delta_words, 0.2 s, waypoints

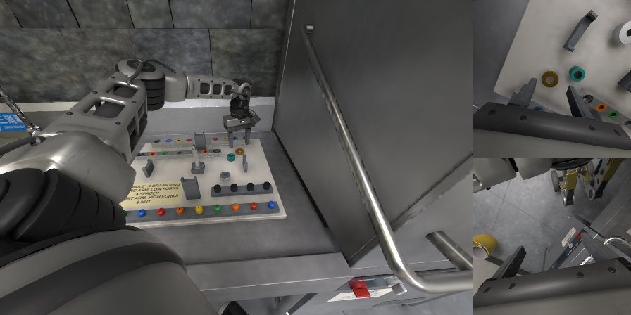R 324 121 -136, 0 100 0, -77 0 64, 110. L 10 353 546, 0 100 0, -91 0 -40, 60. Base. Head 40 38. Camera 418, 0 62 79, 100 0 0

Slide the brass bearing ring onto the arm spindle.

R right 0 L right 3 down 16 away 3 ccw 1 B500500500 E499500
